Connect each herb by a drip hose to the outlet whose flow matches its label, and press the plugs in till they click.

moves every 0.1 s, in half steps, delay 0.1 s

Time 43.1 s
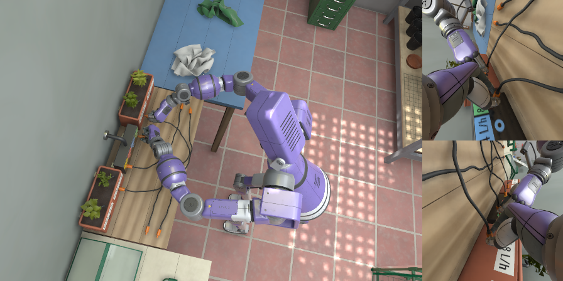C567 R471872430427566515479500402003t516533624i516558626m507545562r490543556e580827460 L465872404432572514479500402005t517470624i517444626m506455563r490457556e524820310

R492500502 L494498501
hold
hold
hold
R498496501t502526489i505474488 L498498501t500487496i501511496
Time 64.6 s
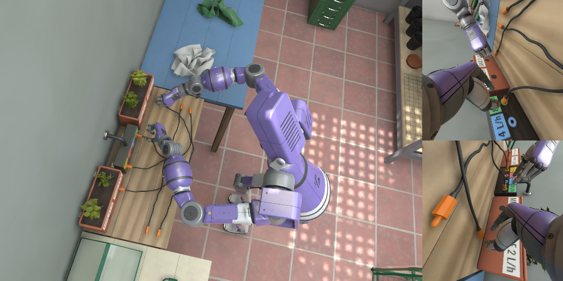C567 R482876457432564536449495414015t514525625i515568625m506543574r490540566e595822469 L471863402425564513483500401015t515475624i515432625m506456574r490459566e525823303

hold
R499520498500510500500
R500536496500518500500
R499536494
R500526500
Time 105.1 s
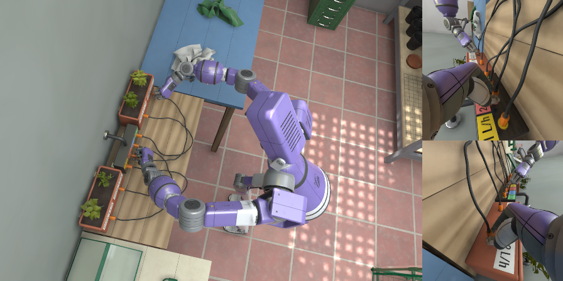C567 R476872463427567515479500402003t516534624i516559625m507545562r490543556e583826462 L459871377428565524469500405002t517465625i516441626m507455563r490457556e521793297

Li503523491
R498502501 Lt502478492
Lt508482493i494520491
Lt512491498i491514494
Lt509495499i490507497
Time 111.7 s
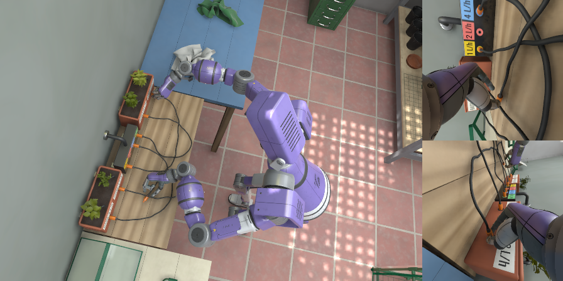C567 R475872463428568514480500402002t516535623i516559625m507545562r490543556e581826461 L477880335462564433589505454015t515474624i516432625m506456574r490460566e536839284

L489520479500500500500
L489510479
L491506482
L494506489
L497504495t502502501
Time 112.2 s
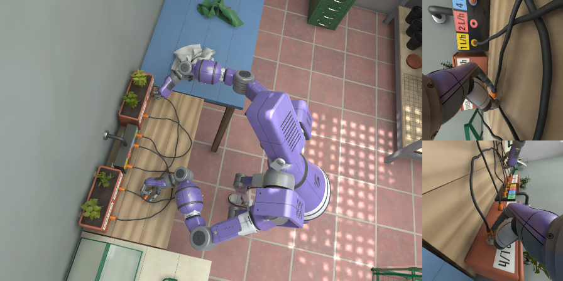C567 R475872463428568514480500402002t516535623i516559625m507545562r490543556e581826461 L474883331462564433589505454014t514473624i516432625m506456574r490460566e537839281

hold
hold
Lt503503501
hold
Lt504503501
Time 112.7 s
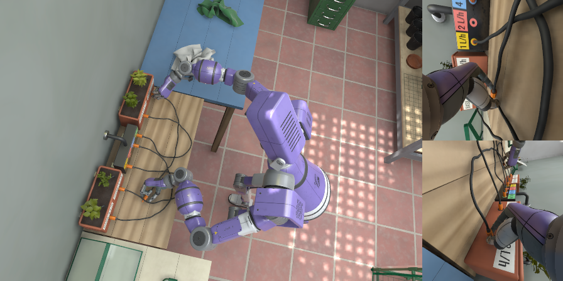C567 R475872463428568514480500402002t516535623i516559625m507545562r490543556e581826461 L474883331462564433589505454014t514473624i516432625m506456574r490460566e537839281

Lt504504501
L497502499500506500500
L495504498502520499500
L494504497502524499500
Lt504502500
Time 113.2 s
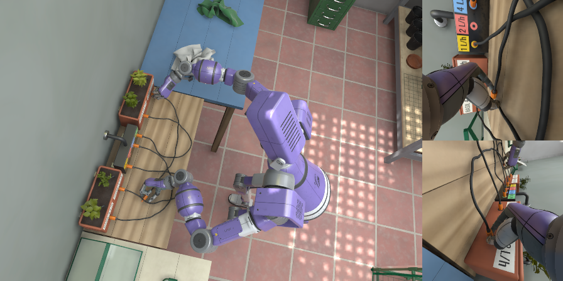C567 R475872463428568514480500402002t516535623i516559625m507545562r490543556e581826461 L473883331456565438584505446017t514476625i516432625m506456574r490460566e538838277

hold
L497504499500502500500t505500500
hold
L499504498t505498500
hold
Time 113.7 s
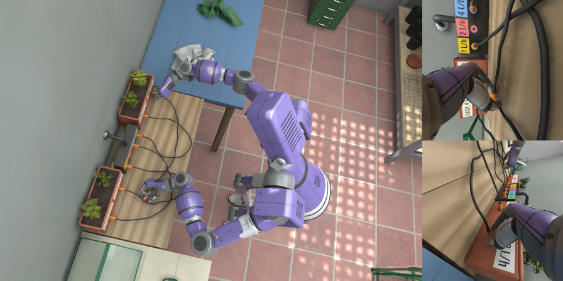C567 R475872463428568514480500402002t516535623i516559625m507545562r490543556e581826461 L473883331455565439583504444018t514477625i516432625m506456574r490460566e538837276

Lt502494500i500505500
Lt501494500
Ri505473487 Lt501494500i500505500
Lt501493500i500505500
Lt502493499i500505500
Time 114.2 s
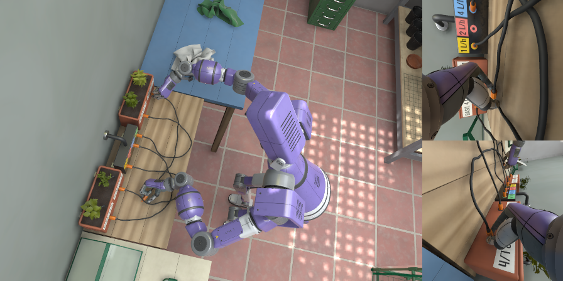C567 R475873463428568514480500402002t515535623i516559625m507545562r490543556e581826461 L473883330455565439583504444012t513474625i516437626m506456574r490460566e538838276

Lt502492499i500501500
Lt502493500
hold
Lt502496499i501506499r500500499
Lt503488496i502515496m500500497r500500498
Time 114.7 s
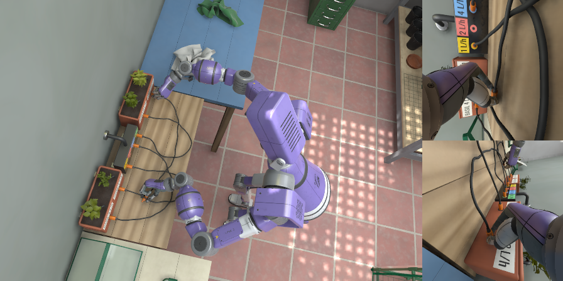C567 R475873463428568514480500402002t515535623i516559625m507545562r490543556e581826461 L473883330455565439583505444004t513467625i516438626m506456574r490460566e539838276

Lt503481492i503522492r500500497
Lt503480492i503522491m500500497r500500497
Lt503483494i503518493m500500497r500500497
Lt502489497i502512496m500500497r500500497
Lt502491498i502510497m500500497r500500497
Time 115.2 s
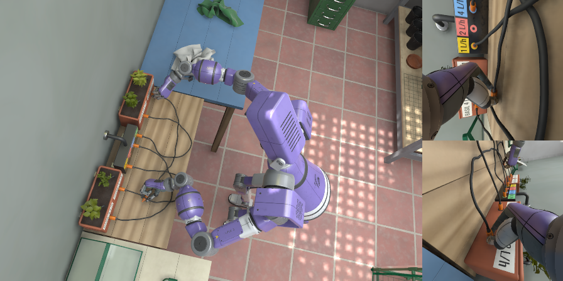C567 R475873463428568514480500402002t515535623i516559625m507545562r490543556e581826461 L473883330454565439582505444002t514466624i516441626m506456570r490460562e539838276

Lt502489497i502512496m500500497r500500497
Lt503486496i503515495m500500497r500499497
L504500507t503483495i503517494m500500497
L512498519t503481494i503519493m500500497r500499498
L519496528t503480493i503521492m500500497r500499498e493500517
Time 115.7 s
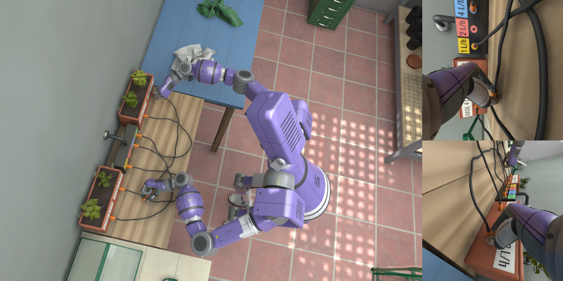C567 R475873463428568514480500402002t515535623i516559625m507545562r490543556e581826461 L474883332454565439582505443003t514466624i516441626m506456565r490459558e538838277

L520492530499502498500t503482494i503518493
L519488528497510499500t502488497i502512496m500499498r500499499
L522482529496520497500t502491497i502510497r500498499
L522476529495528496500
L519472531497532495500t502490497
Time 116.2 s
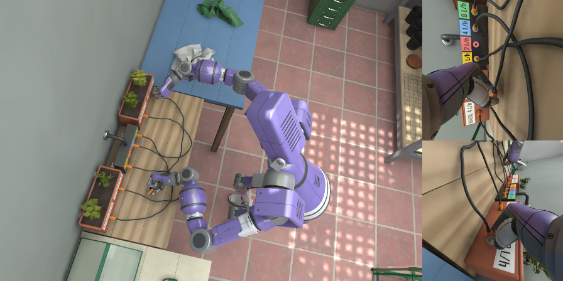C567 R475873463428568514480500402002t515535623i516559625m507545562r490543556e581826461 L480879340448564444575502433004t514467624i516441626m506455563r490457556e537837278

L515468533498536496500
L506462533499536498500
L501462536500538500500
L497462538500538500500e490466481
L493466538500538500500t502487497i501512496e488464486
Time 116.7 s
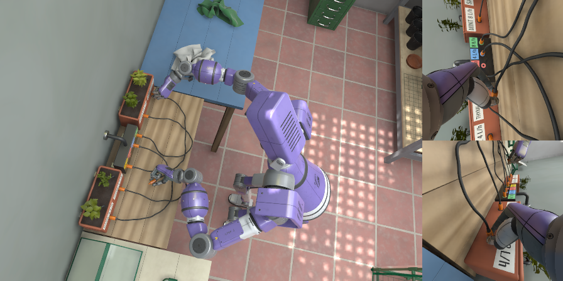C567 R475873463428568514480500402002t515535623i516559625m507545562r490543556e581826461 L481870350433564463549500413004t514467624i516442626m506455563r490456555e536830273

L485472540500538500500t502490497i501510496
L479482541501538497500t502487497i501512496
Rt502523491 L473488544501538497500t502485495i502514495
L469496544502538499500t503483494i503516494
L463502546500538500500t503482494i503518493
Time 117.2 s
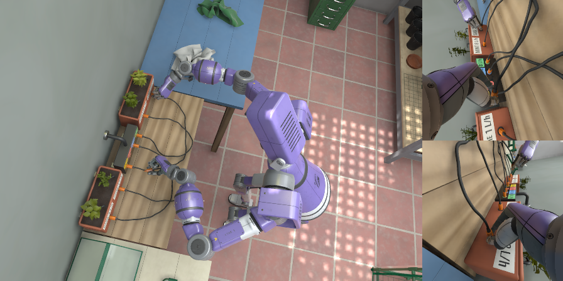C567 R475873463428568514480500402002t515535623i516559625m507545562r490543556e581826461 L475865361425565487517500401003t514467624i516441626m506455562r490456555e532823272

L459506547500538500500t503480493i504520492
L456508550502538499500i504521492
L458510545502534499500t503480493
L462508540502532499500i499520491e470444545
L472506528500524500500t506480493i496520491e477448537
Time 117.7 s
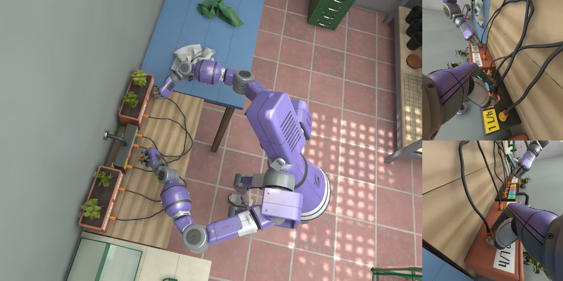C567 R475873463428568514480500402002t515535624i516559625m507545562r490543556e581826461 L465867374425565512485500401001t511465624i522443626m506455562r490456555e526813281

L482500514e487468523
L496502505502504499500t507483494i503517493e495488507
Lt505488497i502511496e498496501
Lt503490498i501509497
Lt502490497
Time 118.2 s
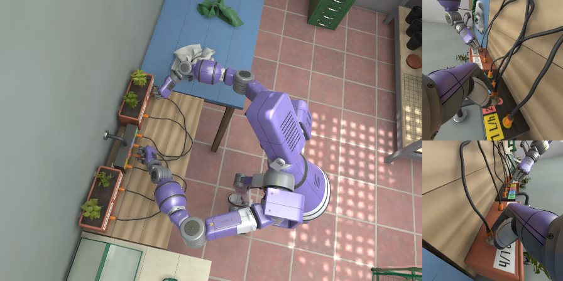C567 R475873463428568514480500402002t515535624i516559625m507545562r490543556e581826461 L462867376425565516479501402004t516467625i516442626m506455562r490456555e524809284

hold
hold
L495510503
L490520503499502498500
L488526504499504498500
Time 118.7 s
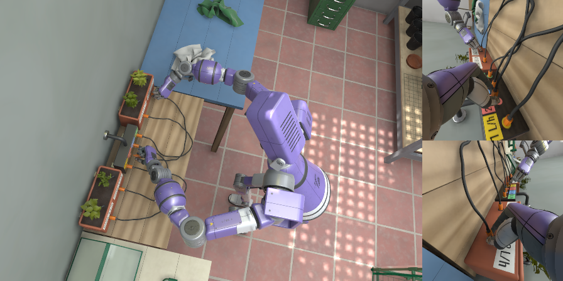C567 R475873463428568514480500402002t515535624i516559625m507545562r490543556e581826461 L462869376426565516479501402004t516467625i516441626m506455562r490456555e524809285

L488522504500506500500t500490497
L488516504
L488506502
L490502503
L490500503
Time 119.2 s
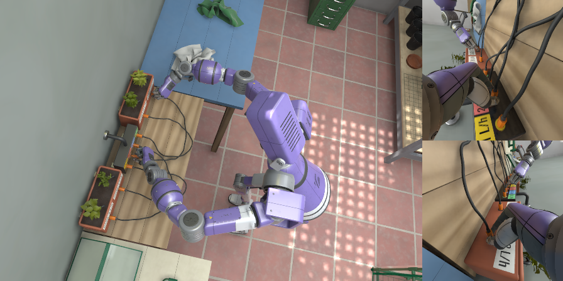C567 R475873463428568514480500402002t515535624i516559625m507545562r490543556e581826461 L459872377426565518476501403004t515467625i516441626m506455562r490456555e522806290

L492502502
L494500501
hold
hold
hold
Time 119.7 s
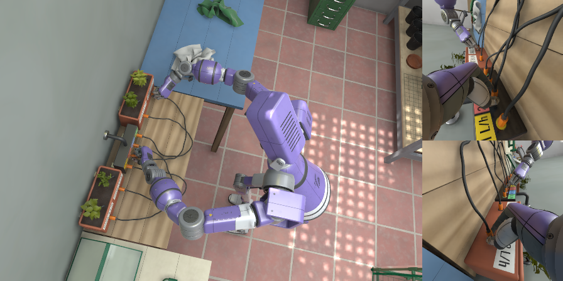C567 R475873463428568514480500402002t515535624i516559625m507545562r490543556e581826461 L458872377426565518476501403004t515467625i516441626m506455562r490456555e522804292

L496502500t500487496i502513495
Lt500486496i502514495
L493498499
L490496498t500483494i503516494
L486498496t501480493i504519492
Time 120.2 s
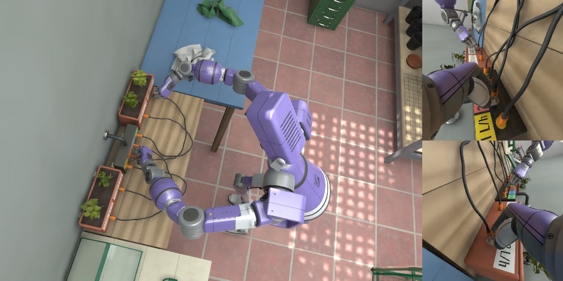C567 R475873463428568514480500402002t515535624i516559625m507545562r490543556e581826461 L457872377427565519476501403003t515467624i516442625m506455562r490456555e522803293

L486500494t501478492i504522491
L487504498t501476491i503525489
L489504501t502474489i502527487
L490502503t503472488i504528486
L490498503
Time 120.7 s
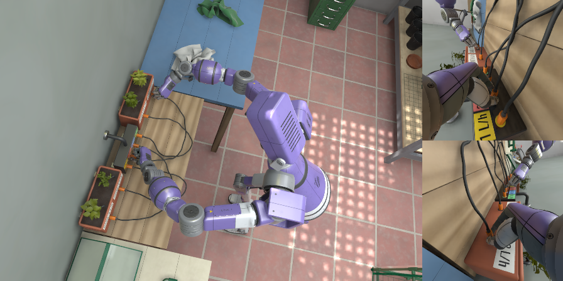C567 R475872463428568514480500402002t515534624i516559625m507545562r490543556e581826461 L456873377427566519476501403002t514466624i517442626m506455562r490456555e521802294

L489496501
L487496498
hold
hold
hold
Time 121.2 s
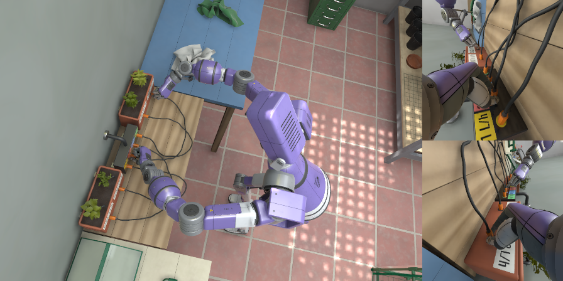C567 R475872463428568514480500402002t515534624i516559625m507545562r490543556e581826461 L456873377427566519476501403002t515466624i516442625m506455562r490456555e521800295

Rt501513496i503486495 L492500497t501486496i502515495
R499502503t500501500i500499500 L498500496t500501500i500501500
R508504503501502502500t500499500i500501500 L509502495500496500500i500499500
R519506501502502504500t500499500i499502500 L521506493498496501500t500501500i500499500
R527506499503502505500t500498499 L530506493499496503500t500502499i500499499
R526502498t500497500i500501500 L530502493i500498500
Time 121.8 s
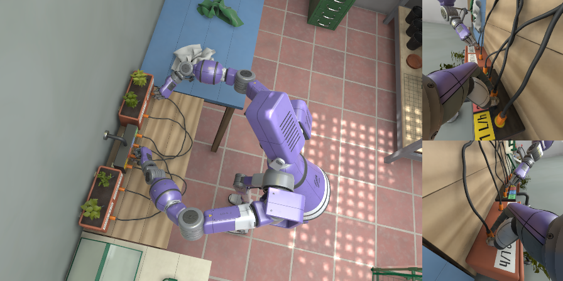C567 R477873463427566515479500402006t515533624i515562626m507545562r490543556e586827463 L459873376426565517478500403006t514468624i516439626m506455562r490456555e524810287

R518500500500500504500t500493500i500506499m500499504r500498504 L518500495501498502500t501508500i500492499m500501504r500502504
R509502500i500507500r500499505 L507500496t500506501i499493500r500503506
Ri499505500m499499508r500499505 L504502498500498500500m500501508r500502507
Rr500499505 Lt500501500m500500505r500501506
Rm500500503r500499505 Lm500500503r500500505
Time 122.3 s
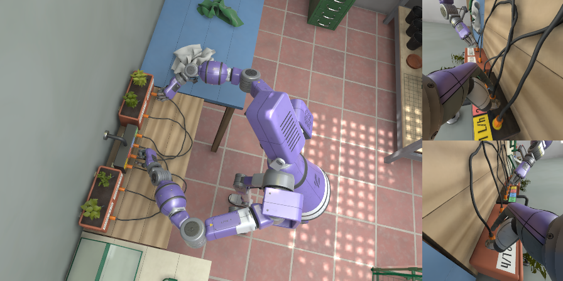C567 R480874463425564516479500402015t515526624i515569625m506543568r490542561e589827464 L462873375425565516480500402016t515475625i515432626m506456568r490459562e525815284

Ri500499500m500500502r500499504 Lm500500502
Rm500500502 Lm500500502
Rt500500501 Lm500500502
Rm500500502 Lm500500502
R502498499m500500502 Lm500500502
Rm500500502 Lm500500502
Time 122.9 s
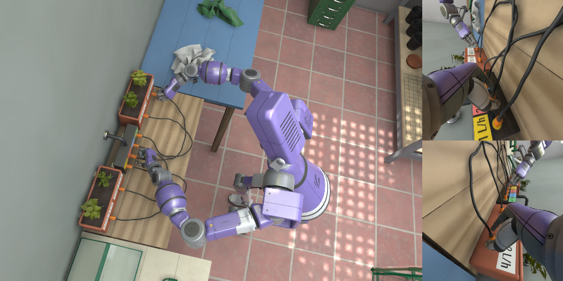C567 R480874463425564516479500402015t515525625i515569625m506543572r490540566e589827464 L463873375425565516480500402015t515474624i515432626m507457572r490459566e525815284

R501500502
hold
hold
R501500497t500506500i500494500 L501498502t500496500i500506500
R502502495 L501494502
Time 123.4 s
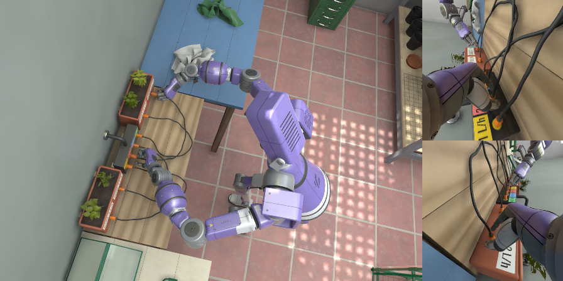C567 R481873463425564516479500402015t515526625i515568625m506543573r490540566e590827465 L463873375425565516480500402015t515474624i515432626m507457574r490459566e525815284

R503502496t500506500i500494500 Li500506500
Rt500506500i501494500 Lt500497501i501506500
Rt500505500i501494500 Lt500497500i501506500
Rt500505500i501494500 Lt500496500i501506500
Rt500506500i501494500 Lt500495500i501506500
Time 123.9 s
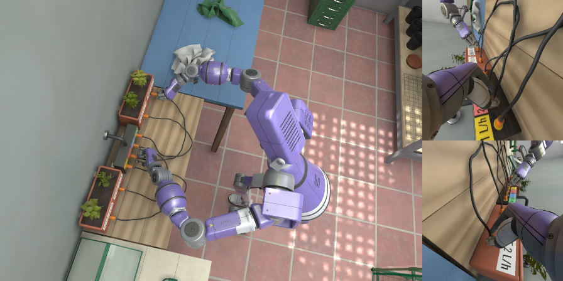C567 R481874462425564516479500402001t515535625i516559626m506543574r490540566e590828465 L463873375425565516480500402005t515469625i516441626m507457574r490459566e525814284

Rt500506500 Li501506500
Rt500502499i500497499 Lt500495500i500501499
Rt500509497i501490497r500500499 Li500500499
Rt501513495i502485495m500500497r500500497 Lt500494498i501508497
Rt501515495i502484495 Lt501489497i502513496m500500498r500500498
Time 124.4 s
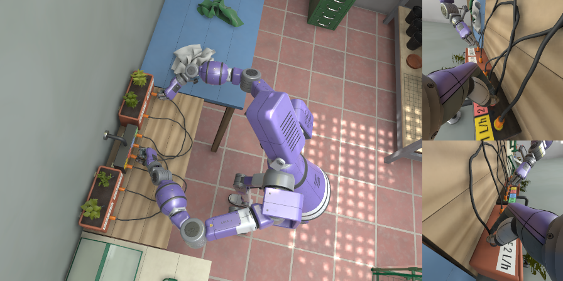C567 R481874462425564516479500402000t515537625i516556626m506543574r490540565e590828465 L463873375425565516480500402000t515465625i516446626m507457574r490459566e525814284

R497496499m500500497r500500497 L499500503t501486495i502516494m500500497r500500497
R495494498m500500497r500500497 L497500506m500500497
R491492500m500500497 L494498506m500500497r500500497
R489494501m500500497r500500497 L490498503t501487496i502513495m500500497r500500497
R489496501500500500500 Lt501486496i503514495m500500497
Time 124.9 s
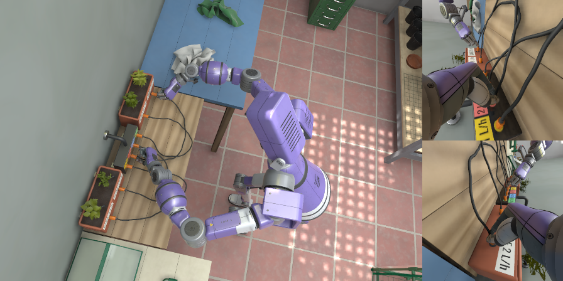C567 R481873462425565516479500402000t515537625i516555626m506543568r490541561e590827465 L463872376425565516480500402000t515465625i516447626m507456570r490459562e525814285

Ri503486495m500500497r500501497 Lm500500497r500500497
Lm500500497
L492500502m500500497r500499497
Rm500501498r500501498
Lm500499497r500499498
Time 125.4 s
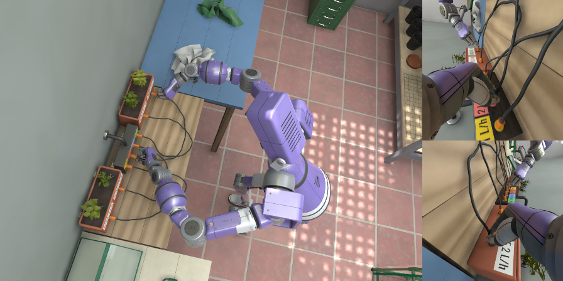C567 R480872462425565516480500402000t517537625i518555626m506544564r490542556e589827465 L462872376425565515480500402000t517465625i519448626m507456565r490458557e525814285

R489500501 L490500503
R485500501m500501499r499501500 L487500505r499499499
R481500503 L482498505
R478498505 L479496502
R476496506 L476498501
R474496507 L473498501
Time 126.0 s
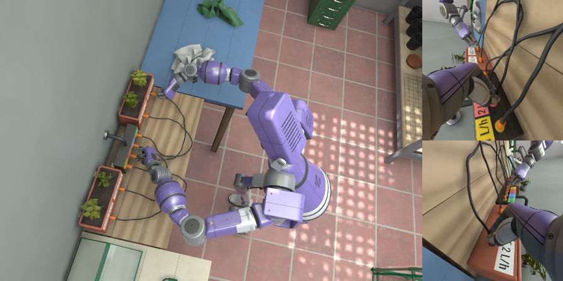C567 R480872462426565515480500402000t518537625i518555627m506545563r489543556e587827464 L462872377426565516479500402000t519465625i519447626m507455563r489457556e524812287

R471496509 L469498501
R469496510 L469496501501500502500
L470500500
hold
hold
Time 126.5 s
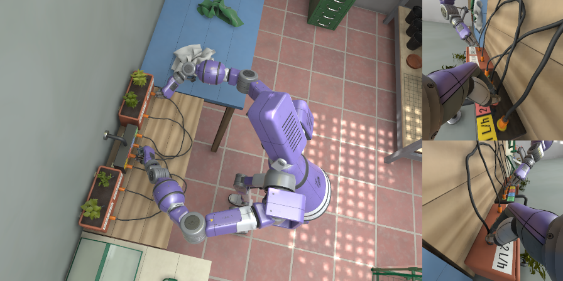C567 R478872462426565515480500402000t519538625i518556627m506545563r489543556e585827462 L460871377426565517479501402000t520465625i519447626m507455563r489457556e523809288

hold
R491504505t497513496i500486495 L490506498t497487496i500514495
R504500500t497502499i499496498m500499503r501499503 L505502497t496497498i498503498m500500503r501501503
R518478495501504502500t497486500i498514500m500500506r501499505 L519480497498496501500t496512499i497485500m500502507r501503506
R528450490500508500500t498477500i498523499m500498509r501497508e550464535 L531452490500492500500t497520499i497474499m500501507r500501507
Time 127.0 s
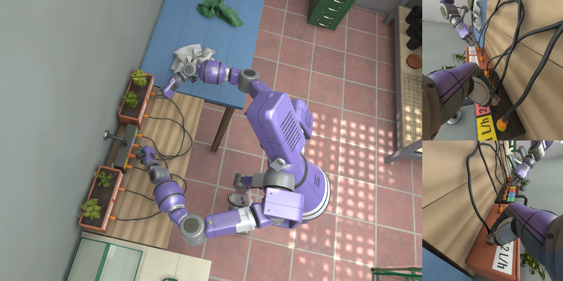C567 R479871462426565516479500402000t516536625i517557626m506544566r490542559e589826465 L461871377426565515480500402000t516466624i517445627m507456566r490459559e524812285

R546432476497516495500t499477500i498524499m500499507r500498507 L545432474502486495500t499521500i498474498m500500506r500501506
R556436464493522488500i499513499m500500505 L552438457500480487500t500512500i499484498m500500503r500500505
R558446456492524484500t500495499m500500503 L552446445500474482500m500500504
R559452453491526482500r500500501 L554450440500472479500t500501500i500499500
R558456451490528481500 L555456437499472478500i500500501
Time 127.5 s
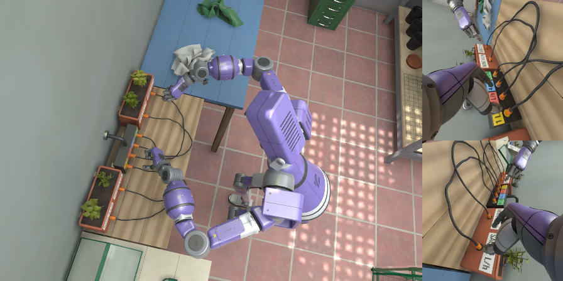C567 R494855454437573527461500408032t515514624i515579625m506543574r490540566e604812474 L475855365432573502499502400032t515486624i515421625m507457573r490460566e529810270

R556456452489528479500 L553456438499472478500
R547464460491524482500 L544464447499476480500
R536472470493518488500 L535472459499482485500
R519484485496510493500 L520486478
hold
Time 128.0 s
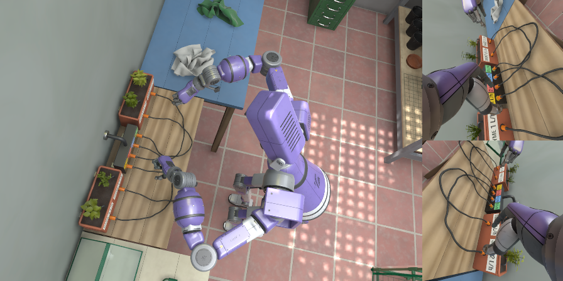C567 R505847445452581532444500417032t515514624i515579625m506543575r490540566e609806476 L486847353444582491517500401032t515486624i515421626m507457574r490460566e534805261

hold
hold
hold
L500500500500498500500
hold
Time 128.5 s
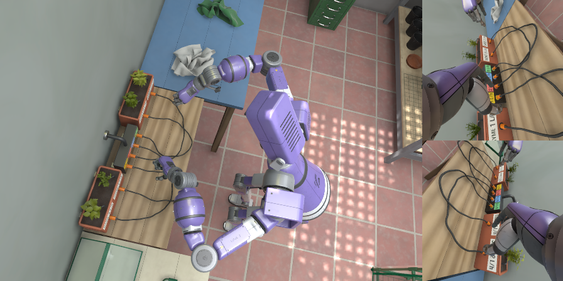C567 R505847445452582532444500417032t515514624i515579625m506543575r490540566e609806476 L486847353444582490518500402032t515486624i515421626m507457574r490460566e534805261

hold
hold
hold
hold
hold
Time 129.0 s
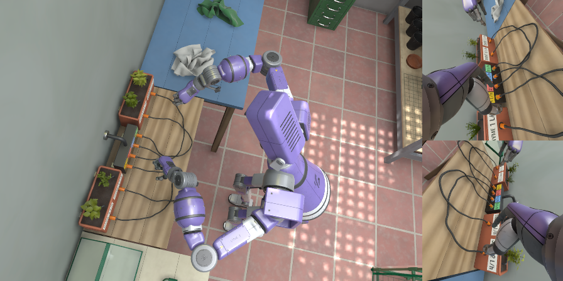C567 R505847445452582532444500417032t515514624i515579625m506543575r490540566e609806476 L486847353444582490518500402032t515486624i515421626m507457574r490460566e534805262

hold
hold
hold
hold
hold
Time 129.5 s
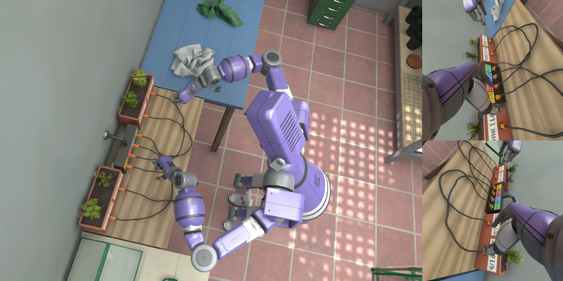C567 R505847445452582532444500417032t515514624i515579625m506543575r490540566e609806476 L486847353444582490518500402032t515486624i515421626m507457574r490460566e534805262

done
